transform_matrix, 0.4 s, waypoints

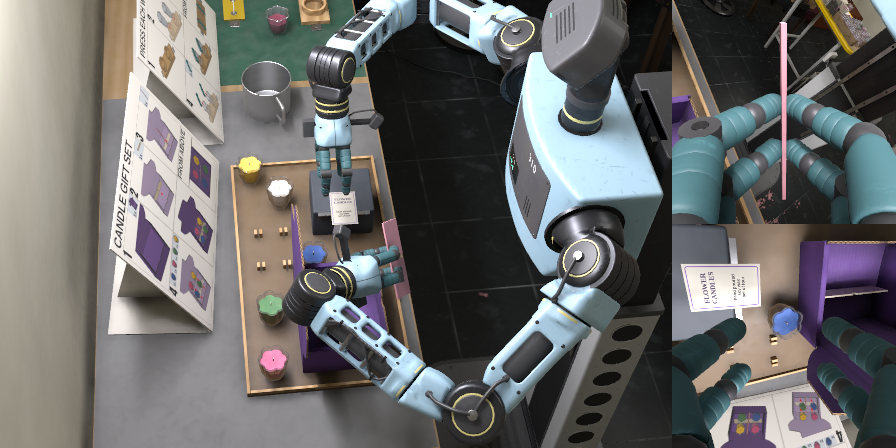R 413 -165 199, 0 36 -93, -1 93 36, 50, tips 19 -33 131, 19 33 131, -19 33 131, -19 -33 131. L 339 44 219, -70 -57 -44, -71 43 56, 0, tips 19 7 130, 19 -7 131, -19 -7 131, -19 7 131. Base. Camera 588 1081 1663, -9 -61 -79, -99 11 2
right matrix: -1.000 -0.007 0.001 0.413 -0.006 0.935 0.355 -0.165 -0.003 0.355 -0.935 0.199; gripper: 0.050; thumb: 0.019 -0.033 0.131; index: 0.019 0.033 0.131; middle: -0.019 0.033 0.131; ring: -0.019 -0.033 0.131
left matrix: 0.130 -0.706 -0.696 0.339 -0.698 0.434 -0.570 0.044 0.704 0.560 -0.437 0.219; gripper: 0.000; thumb: 0.019 0.007 0.130; index: 0.019 -0.007 0.131; middle: -0.019 -0.007 0.131; ring: -0.019 0.007 0.131
base: 0.000 0.000 0.000

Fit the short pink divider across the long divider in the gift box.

right matrix: -1.000 -0.004 0.002 0.420 -0.004 1.000 0.004 -0.192 -0.002 0.004 -1.000 0.197
left matrix: -0.468 -0.630 -0.620 0.343 -0.627 0.731 -0.270 0.046 0.623 0.262 -0.737 0.215; thumb: 0.019 -0.001 0.127; index: 0.019 0.005 0.125; middle: -0.019 0.005 0.125; ring: -0.019 -0.004 0.125
